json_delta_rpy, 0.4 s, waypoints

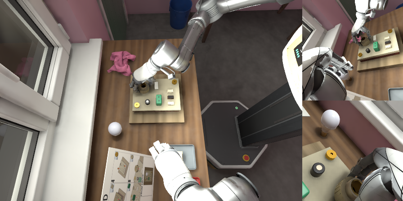R 634 -94 91, 1 -2 -100, 95 32 0, 44, tips 14 21 134, 26 81 135, 7 81 135, -11 43 66. L 532 267 286, 0 0 -100, -50 87 0, 104, tips 9 10 133, 25 -112 135, 6 -113 135, -11 -113 131. Base. Camera 578 290 871, 2 -37 -93, -100 0 -3

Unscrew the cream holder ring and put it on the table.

{"right": {"position": {"x": -0.3, "y": -1.1, "z": -0.7}, "rotation": {"roll": 0.8, "pitch": 0.5, "yaw": 46.4}, "grip": 0.28, "thumb": {"thumb_x": 1.0, "thumb_y": 18.3, "thumb_z": -3.7}, "index": {"index_x": -1.2, "index_y": -11.1, "index_z": -1.8}, "middle": {"middle_x": -0.1, "middle_y": -10.2, "middle_z": -2.8}, "ring": {"ring_x": 0.0, "ring_y": 1.2, "ring_z": -4.7}}, "left": {"position": {"x": 0.5, "y": 0.7, "z": -0.4}}}
